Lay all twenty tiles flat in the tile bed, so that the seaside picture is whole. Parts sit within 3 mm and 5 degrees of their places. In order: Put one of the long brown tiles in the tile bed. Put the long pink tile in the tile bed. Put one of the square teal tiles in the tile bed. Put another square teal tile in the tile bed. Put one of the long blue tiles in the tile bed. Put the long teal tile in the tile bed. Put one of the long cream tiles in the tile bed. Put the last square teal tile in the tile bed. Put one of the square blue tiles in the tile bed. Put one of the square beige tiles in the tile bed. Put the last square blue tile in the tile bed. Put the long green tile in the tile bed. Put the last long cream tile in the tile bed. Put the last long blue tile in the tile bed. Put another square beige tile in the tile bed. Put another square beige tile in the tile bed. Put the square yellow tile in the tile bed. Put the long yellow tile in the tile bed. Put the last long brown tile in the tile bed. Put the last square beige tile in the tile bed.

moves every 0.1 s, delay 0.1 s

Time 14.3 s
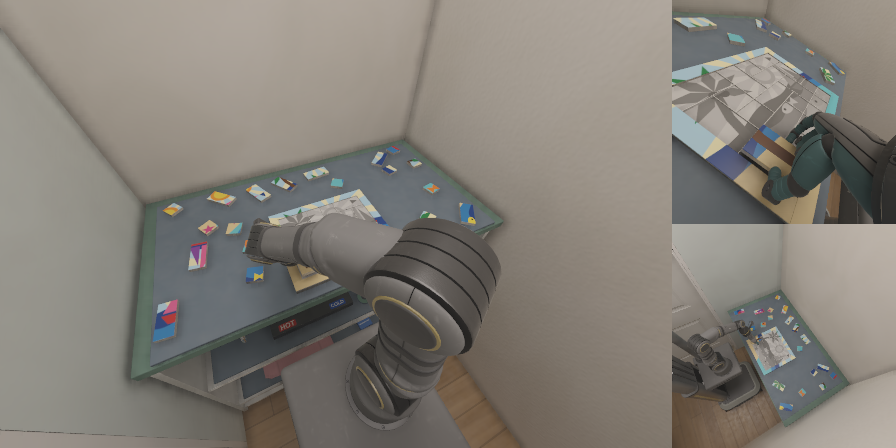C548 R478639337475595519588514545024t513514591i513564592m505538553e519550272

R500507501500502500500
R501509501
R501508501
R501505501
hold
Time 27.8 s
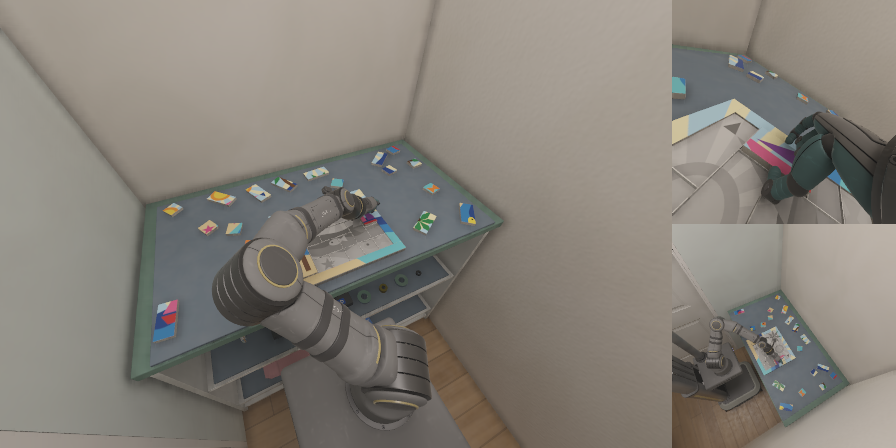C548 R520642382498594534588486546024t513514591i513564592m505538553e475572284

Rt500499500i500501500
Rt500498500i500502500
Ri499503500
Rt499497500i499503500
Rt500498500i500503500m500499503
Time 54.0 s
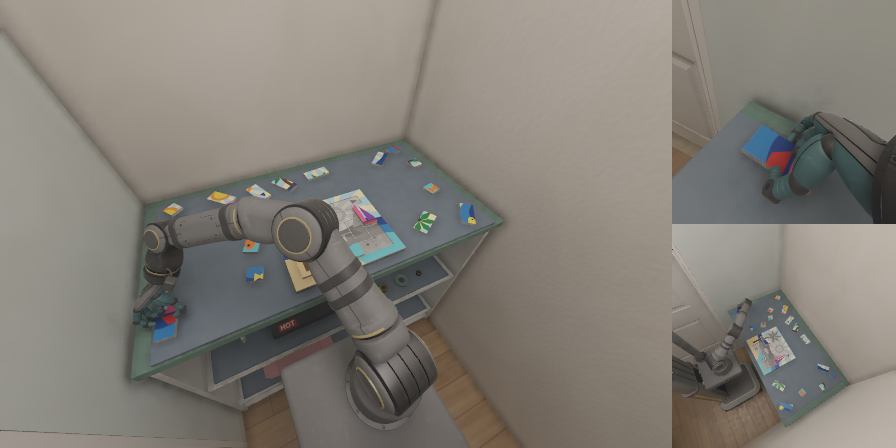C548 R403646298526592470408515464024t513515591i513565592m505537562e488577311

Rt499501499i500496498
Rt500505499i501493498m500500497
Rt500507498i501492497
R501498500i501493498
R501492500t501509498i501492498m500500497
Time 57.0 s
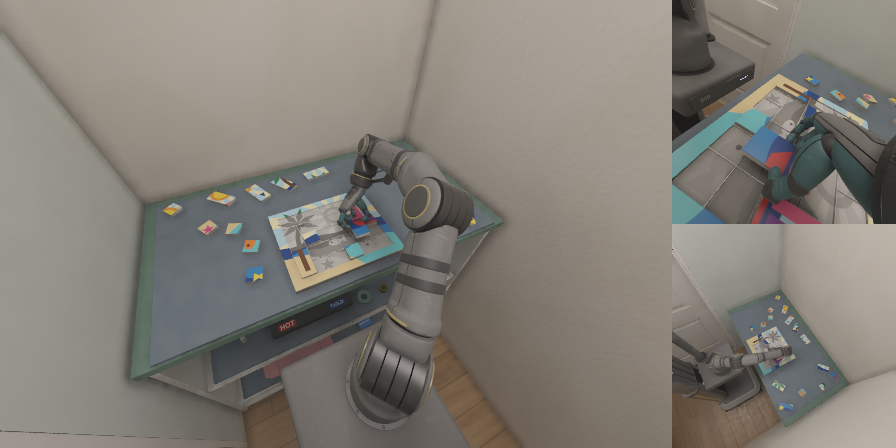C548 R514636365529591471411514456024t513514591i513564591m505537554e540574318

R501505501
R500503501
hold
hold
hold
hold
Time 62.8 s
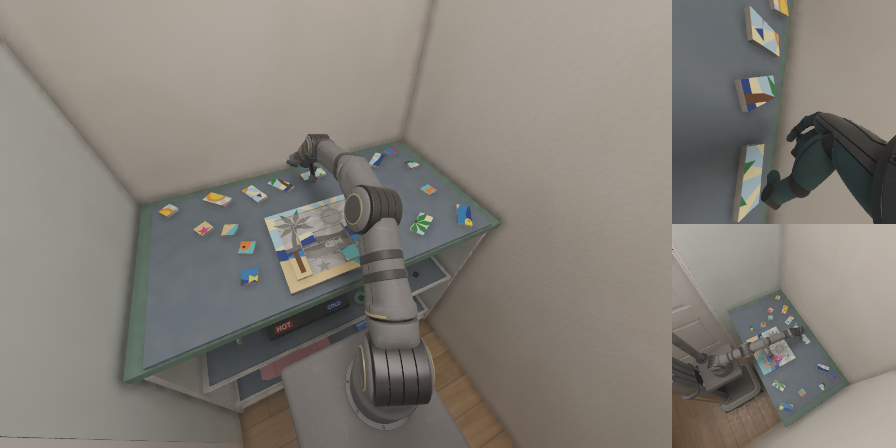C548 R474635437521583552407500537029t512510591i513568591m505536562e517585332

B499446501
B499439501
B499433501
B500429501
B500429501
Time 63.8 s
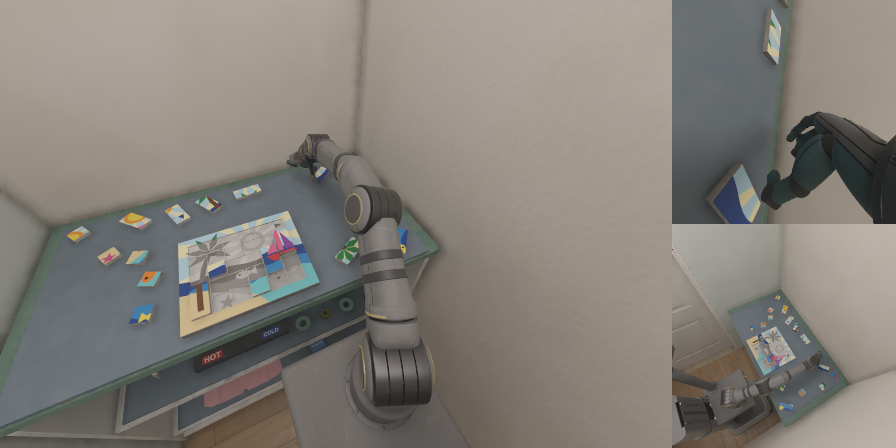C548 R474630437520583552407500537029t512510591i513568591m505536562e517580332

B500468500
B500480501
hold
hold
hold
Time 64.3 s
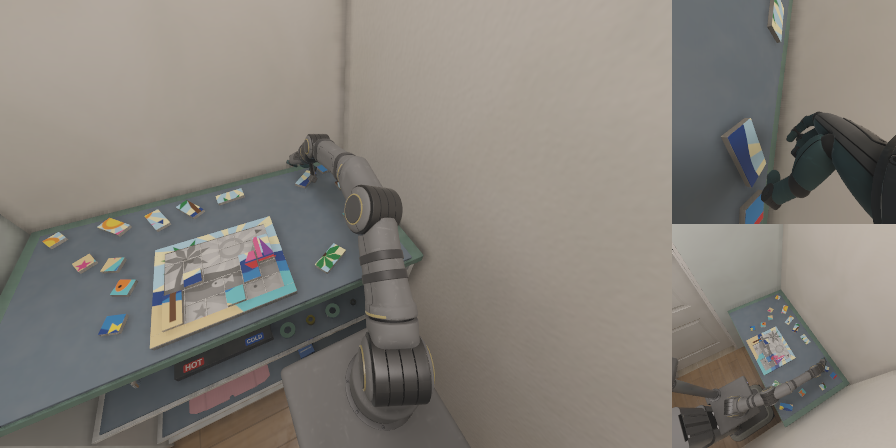C548 R472628434520583552407500536029t512510591i513568591m505536562e518578330

hold
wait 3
R501500500
hold
R503503501
R503507501
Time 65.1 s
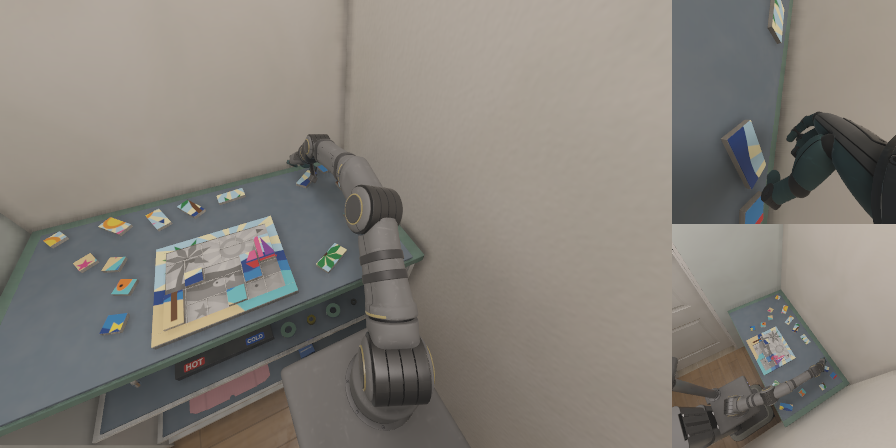C548 R469631434520583552407500536029t512510591i513568591m505536562e515581331

R504512502500501500500
R504516502
R504518502
R504518501
R502518500
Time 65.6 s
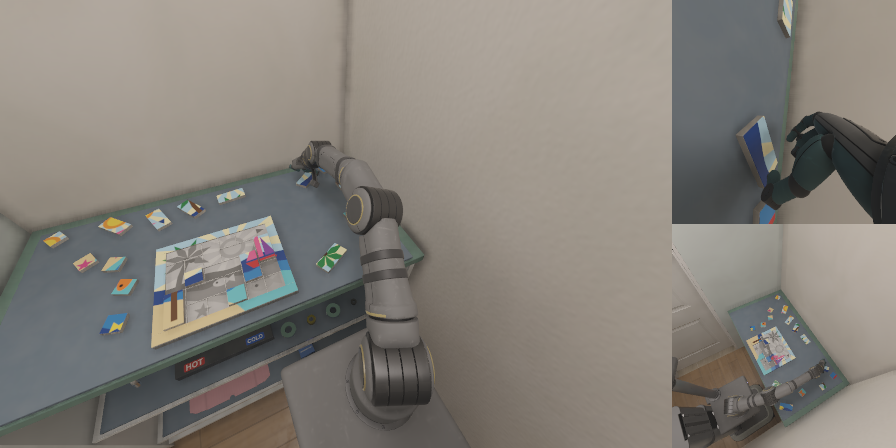C548 R470637435520583552407500537029t512510591i513568591m505536562e516582332

R501517500
R500514500
R501509500
R501504500
hold
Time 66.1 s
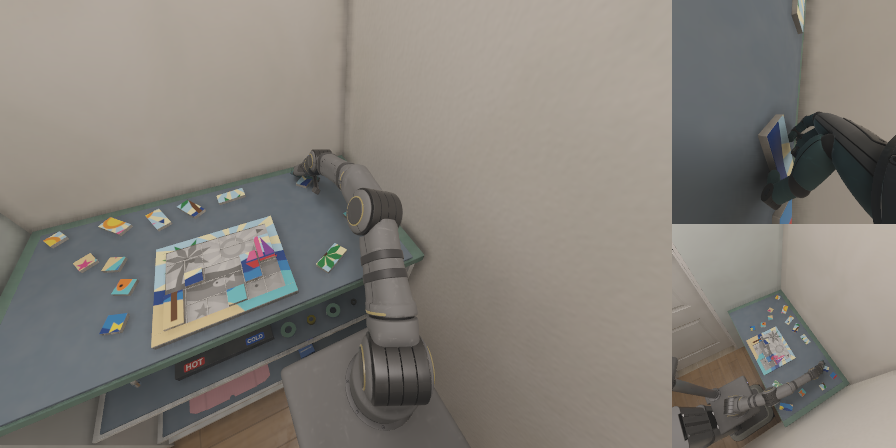C548 R471643435520583552407500537029t512510591i513568591m505536562e516584333

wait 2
Rt501507499i500495500
hold
Ri500495500
Rt500500499i500498500
Rt500503499i501495498m500500498
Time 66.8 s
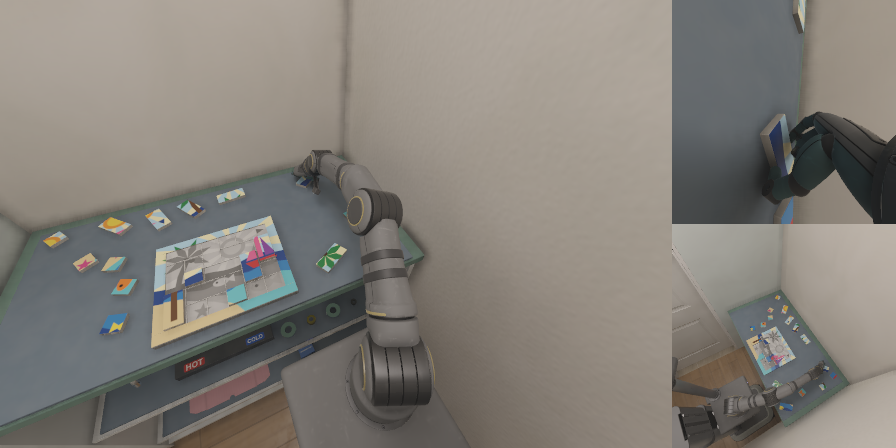C548 R471643435520583552407500537024t513514590i513566592m505536562e516585333

Rt500506499i501492497m500500497
R500495500t500507499
R500487500t500508499i501492498m500500497
R499476497500501500500
R496466492500502500500m500500497
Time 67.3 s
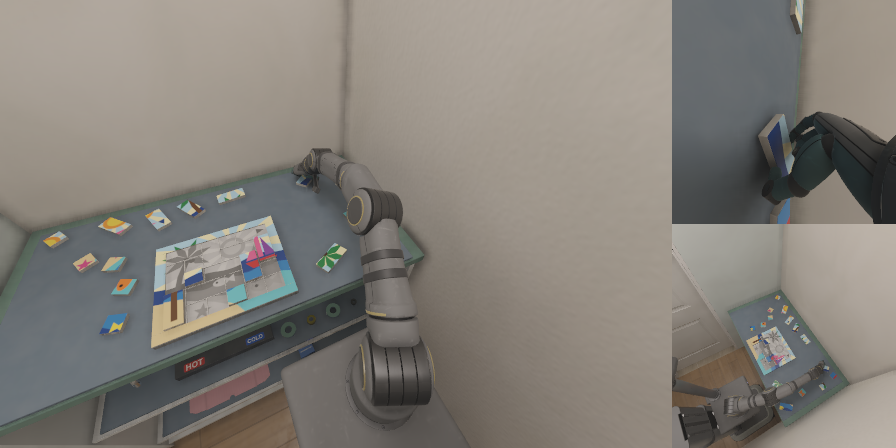C548 R471641435520583552407500537024t513514591i513564591m505537559e516584333

R489466479500505500500
R481477462500508500500
R473490446500511500500t501508498m500500498
R469497437500513500500
R468499433500515500500
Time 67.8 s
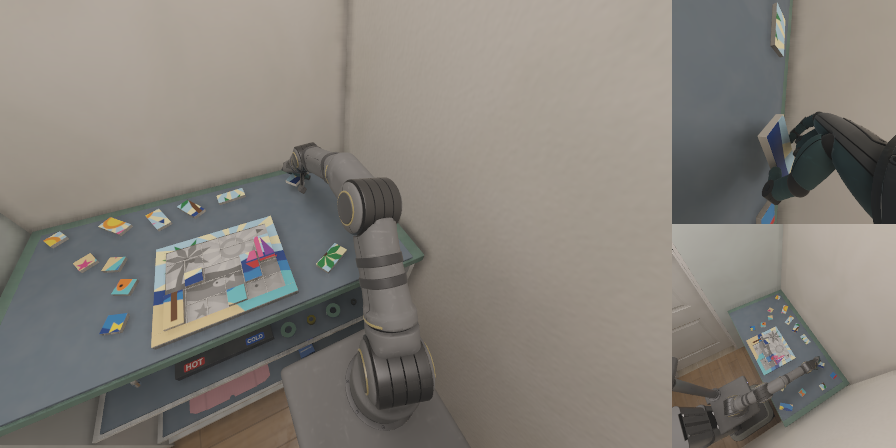C548 R464631421526583550411500546024t513514591i513564591m505537555e512570323

R467499432500515500500m500501498
R467499431499516500500
R467498431499515500500
R466498431500516500500
R466498432500515499500
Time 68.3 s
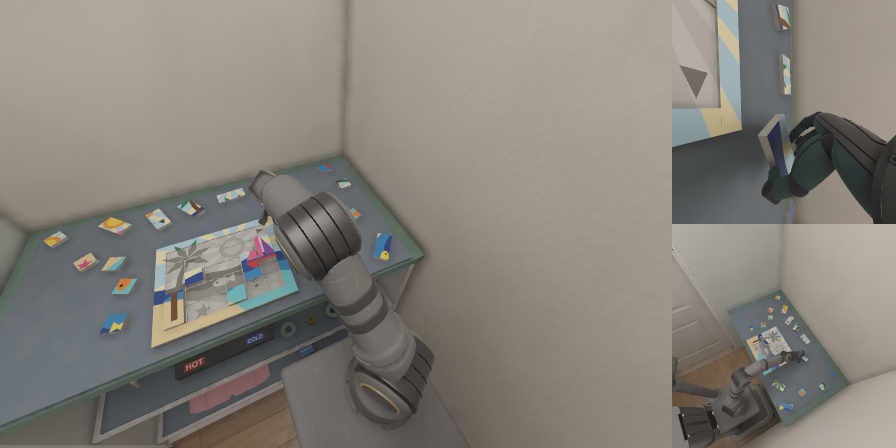C548 R451631391535583543423500564024t513514591i513564591m505538553e493558297

R466499431500515499500
R466499432500515499500
R466500431500515499500
R466500431500516499500
R467502433500515499500
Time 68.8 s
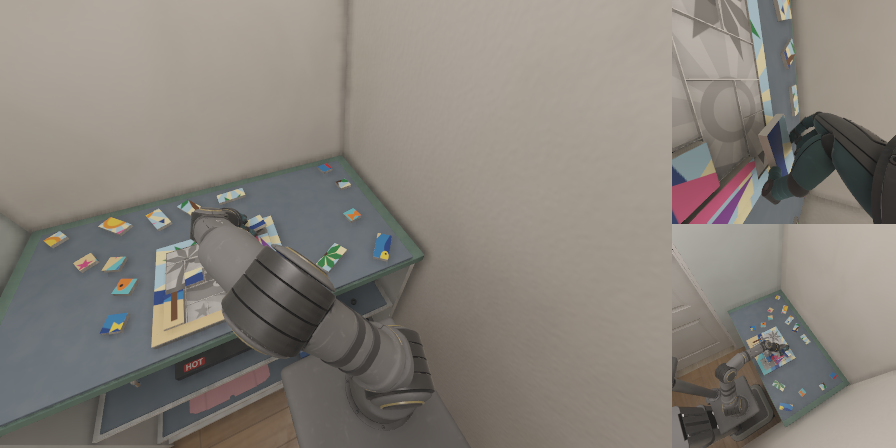C548 R436631361544583534440500580024t513514591i513564591m505538553e485558277

R468504435500514499500
R473508446500512499500
R481510462500508499500
R490511480500505500500
R496510492
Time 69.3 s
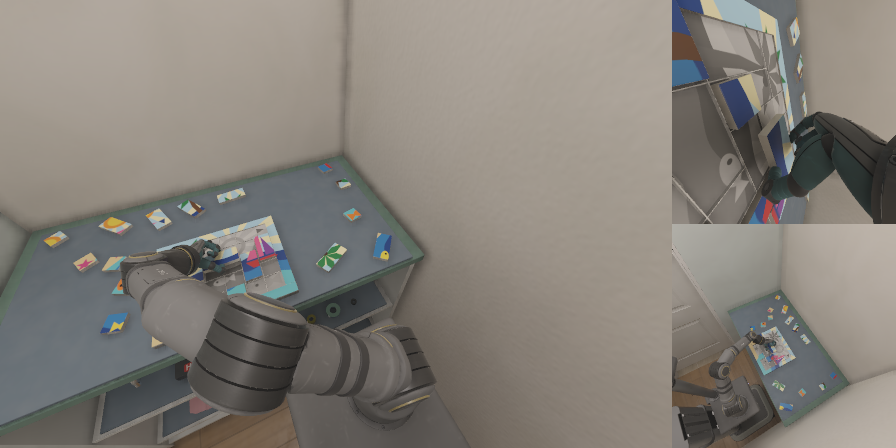C548 R426633339550583526454500589024t513514591i513564591m505538553e479563267

R499507498
hold
R501501501
hold
hold
hold
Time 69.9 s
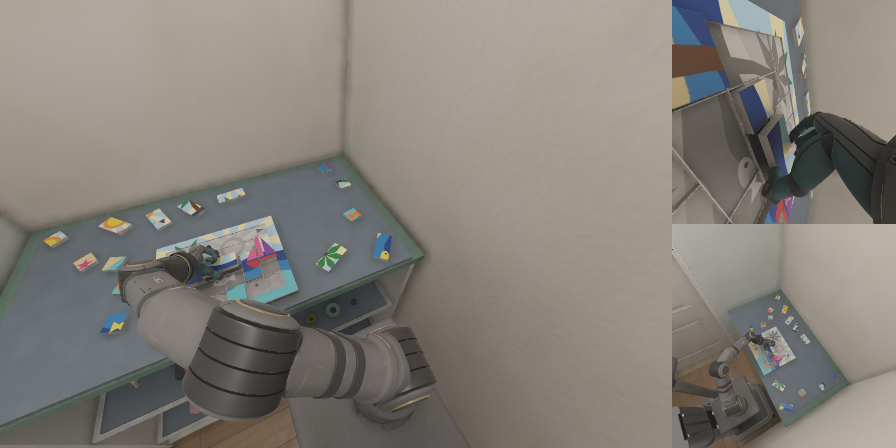C548 R425636336550583525456500590024t513514591i513564591m505538553e477565266

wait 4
R501499501
hold
hold
R501499501499500500500
R502500501498500500500
R502501501497500500500
R503503500497501500500
R502506500
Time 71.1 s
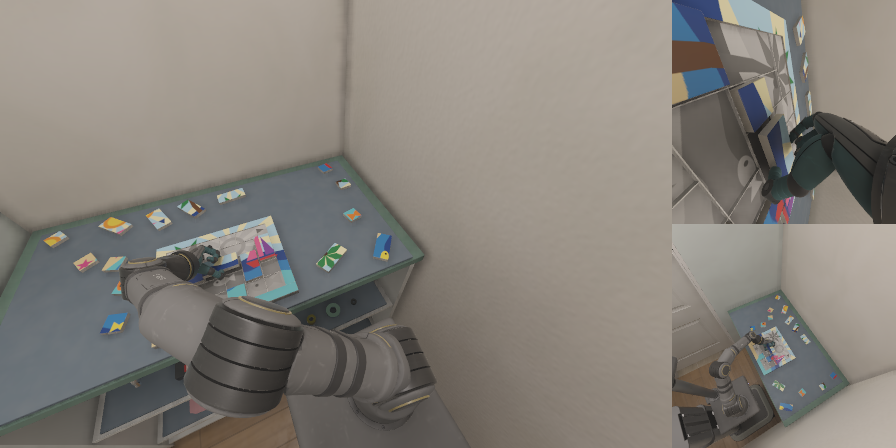C548 R425637336550583523456502590024t513514591i513564591m505538553e478564267

R501507500
R501507501
hold
R501502501
hold
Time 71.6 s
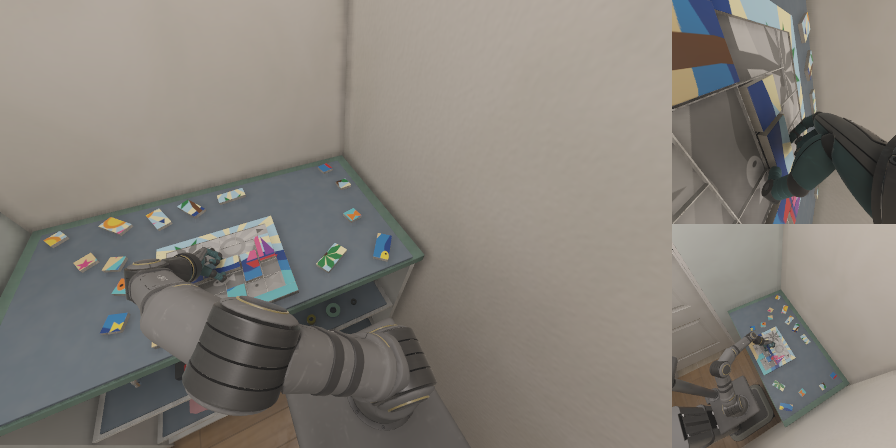C548 R425639336550584522457503590024t513514591i513564591m505538553e477565267

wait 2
Rt500506499i501494499
Rt500502500i500498500
Rt500499500i500501500
hold
Rt499498500i500501500
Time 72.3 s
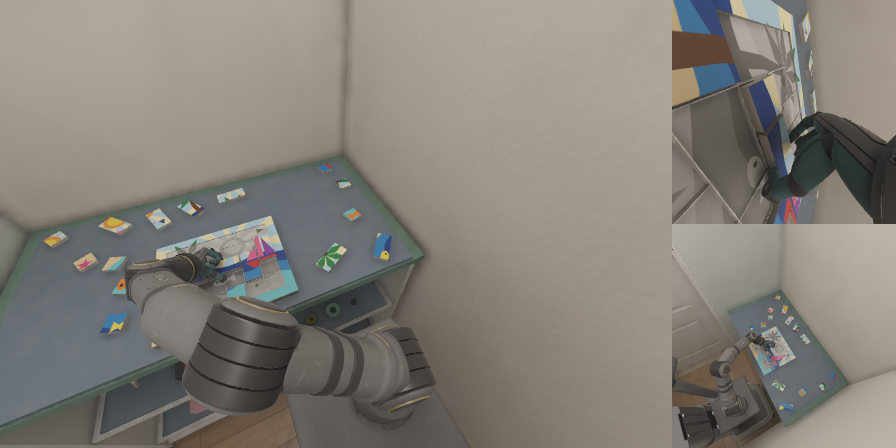C548 R425639336550584522457503590025t513514591i513565591m505538553e477565267

Rt499497500i499502500
Ri500502500
Rm500500501
R501499500i500501500m500499504
R501494500m500500505
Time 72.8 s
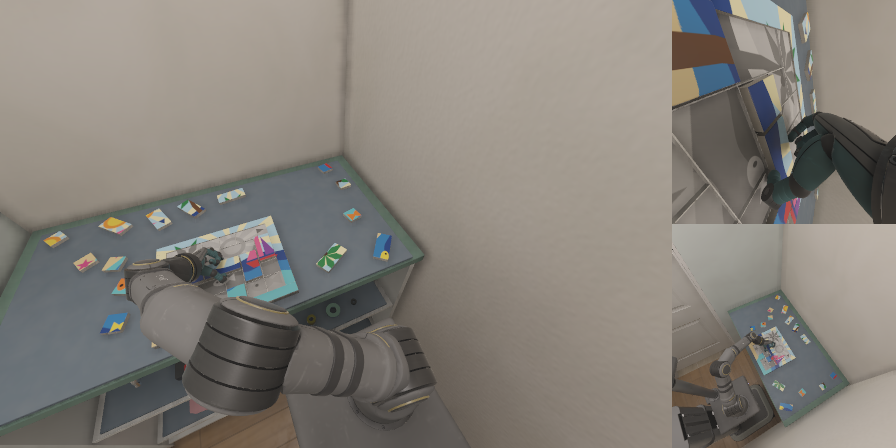C548 R425639336550584522457503590030t512510591i513568591m505538553e477565267

R501488501500500501500m500500505
R499479507499500503500m500500505
R497474516498500507500
R493479536495502515500m500500503
R489487556493503523500
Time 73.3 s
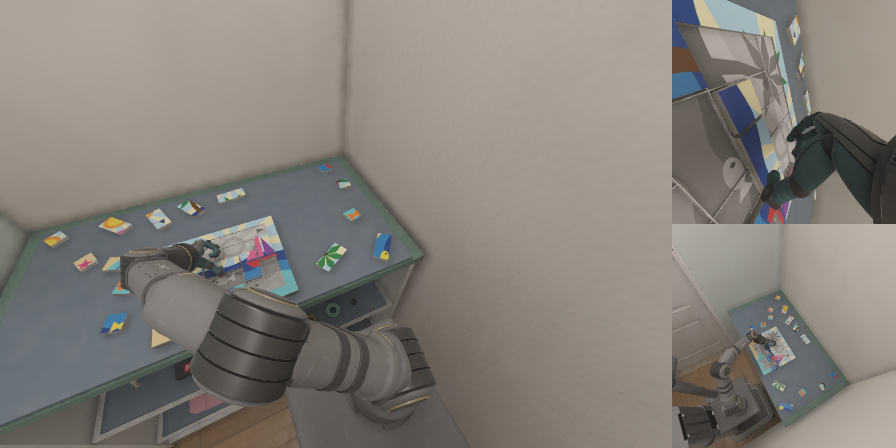C548 R424633339546586521457502590030t512510591i513568591m505537561e479563269

R486495573491503530500m500500501
R485498580491502533500
R485499584491502535500
R484499584492502536500
R484500585492501537500
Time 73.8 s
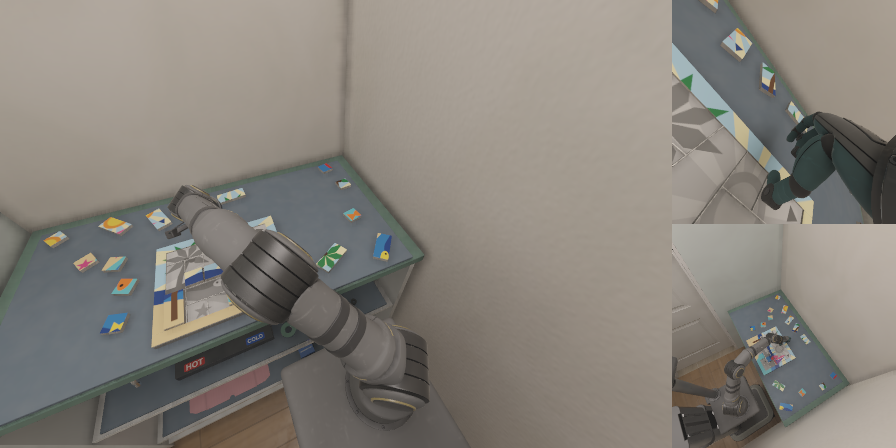C548 R417631365511599508460497592030t512510591i513568591m505537562e480564287

R484501584492501537500
R485504582493500536500
R487507576494500533500
R491510558496500526500
R496512538497500518500
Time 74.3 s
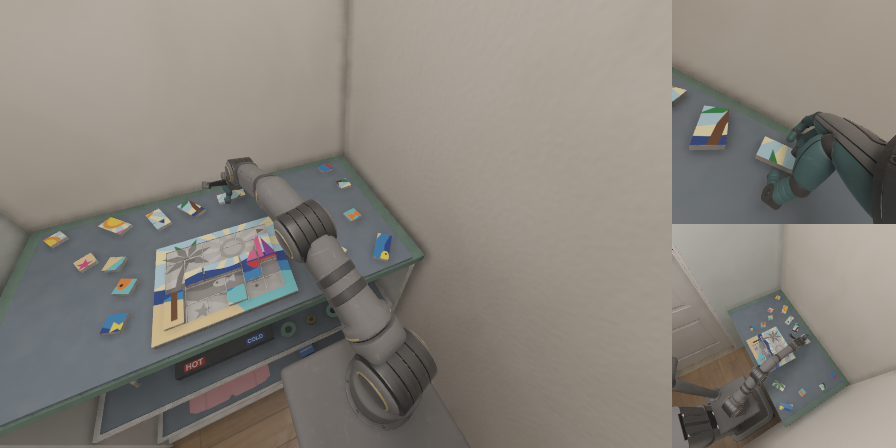C548 R407633402457590496465488593030t512510591i513568591m505537562e486579317

R498512518
R499510508
R499506502
hold
R501501500
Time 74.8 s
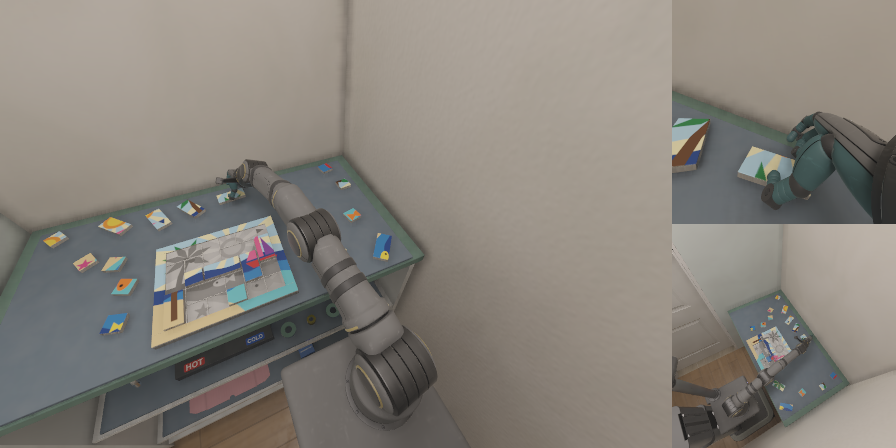C548 R406637410447585494467486593030t512510591i513568591m505537562e488593326

hold
R501500500
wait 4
R500499499
hold
hold
hold
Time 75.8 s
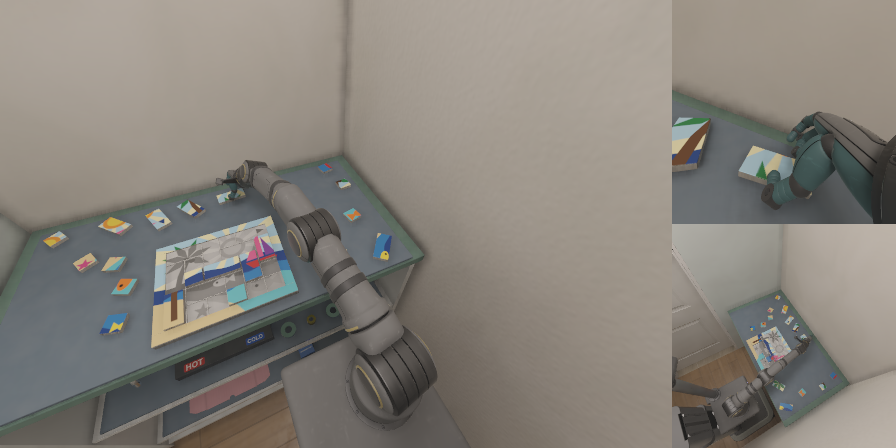C548 R406637409447585494467486593030t512510591i513568591m505537562e488593326

R501502500
R501505499
R501511499
R501513498
R501513499
R501509499
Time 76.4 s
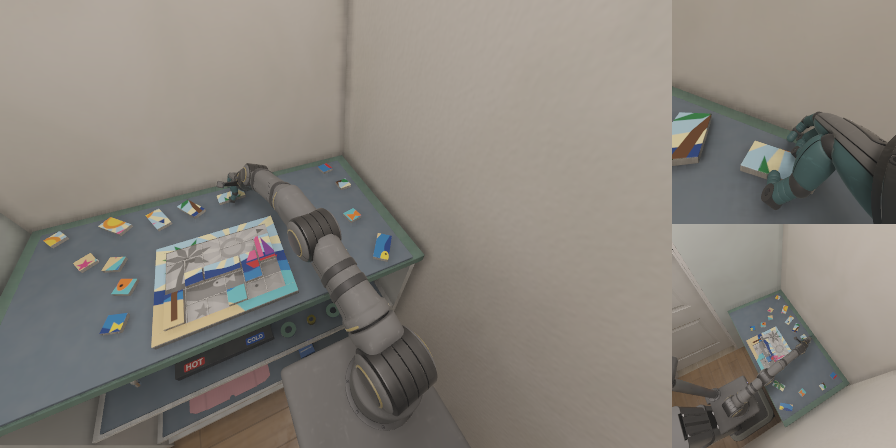C548 R406640409447585494467486593030t512510591i513568591m505537562e488593326

hold
hold
hold
Rt501503500i500497500
Rt501506500i500495500
hold
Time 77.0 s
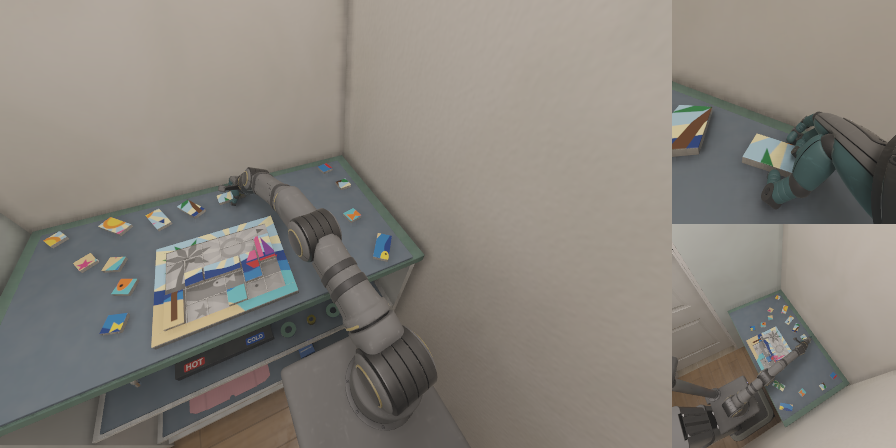C548 R406642409447585494467486593028t513511591i513567591m505537562e488593326

Rt501504500i501495500
Rt500500499i500498499
Rt500503499i501495499m500500498
Rt500506498i501493497m500500497
Rt500507499i501492498
R501498501t500508498m500500497
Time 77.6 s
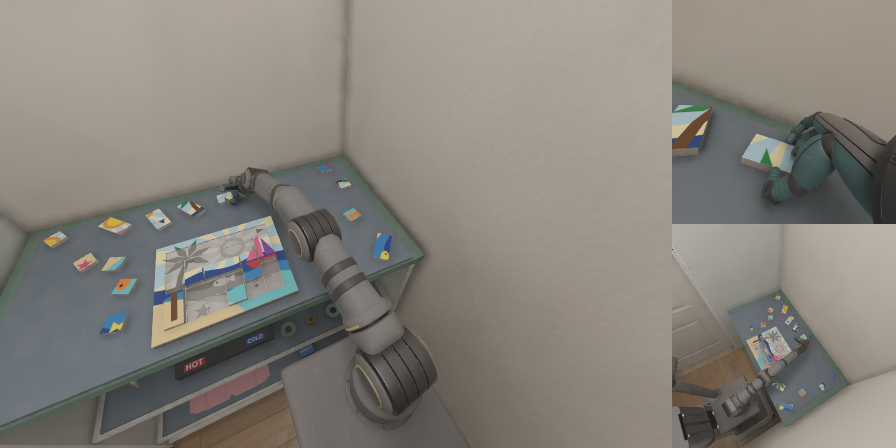C548 R406642409447585494467486593024t513514591i513564591m505537560e488593326

R501492500
R500484500500501500500m500500497
R499472497500504500500i501491497
R498466494500508500500
R496473484500518500500m500500498
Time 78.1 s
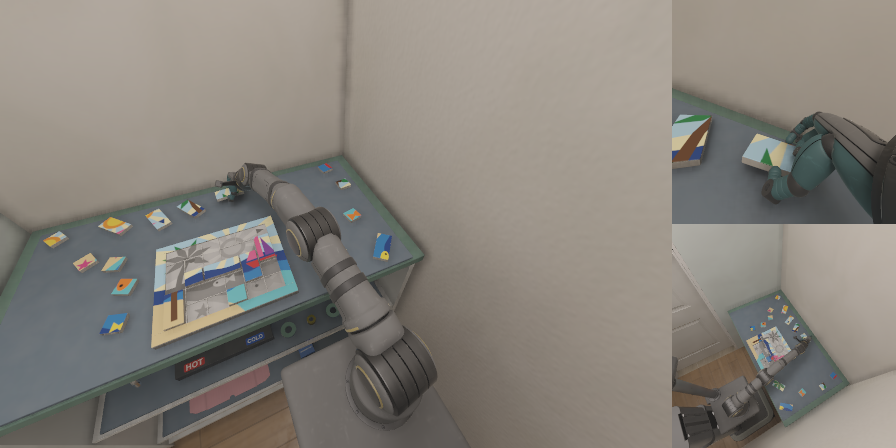C548 R406638408447585494468486594024t513514591i513565592m505537557e488591325

R495486474500529499500
R496496465500538499500
R499497460501543500500m500500498
R501494455501545501500
R502493450502546501500
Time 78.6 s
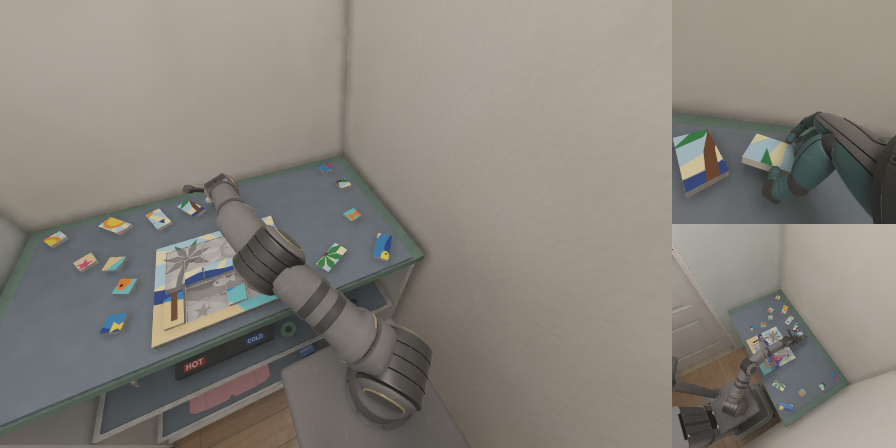C548 R405633397451585518515488598024t513514591i513565592m505537554e473580303

R503494445502546500500
R505497441502546499500
R507499436501546499500
R509501432500546499500
R510503430500544499500
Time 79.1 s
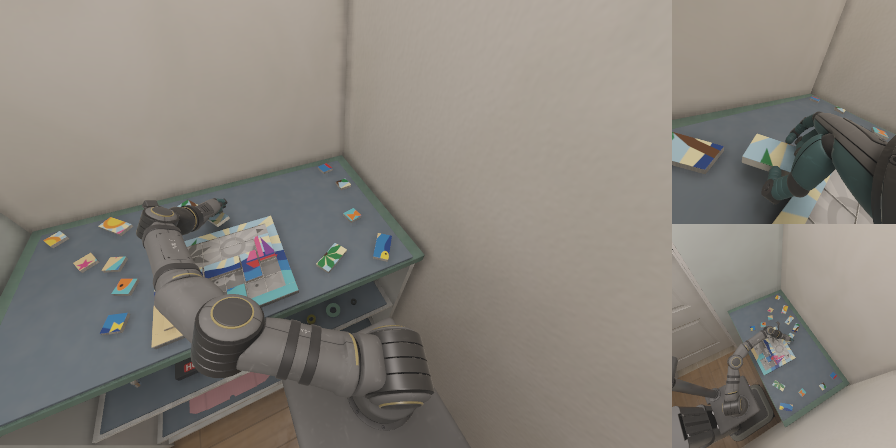C548 R407631373473584546573487567024t513514591i513565592m505537553e460592279

R509506433500540499500
R508509448500531499500
R506511466499520499500
R505511484499511499500
R503509493
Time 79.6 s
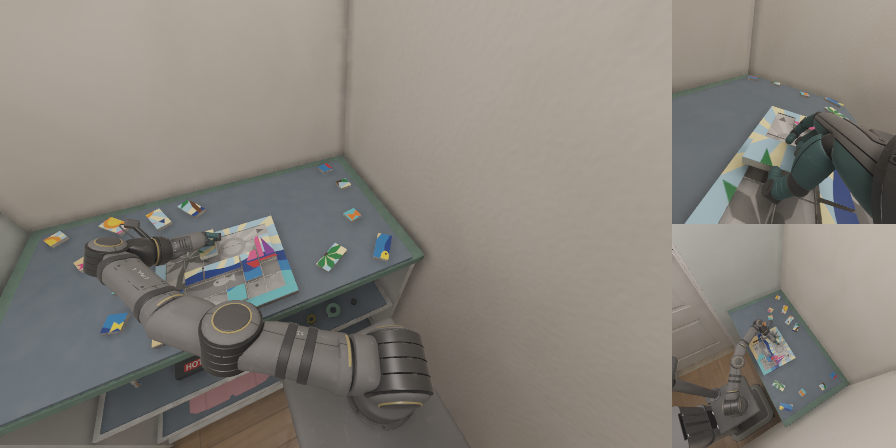C548 R411633351497584554596486526024t513514591i513565592m505537553e458601281

hold
hold
hold
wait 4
R501501501500499500500
R501503501500498500500
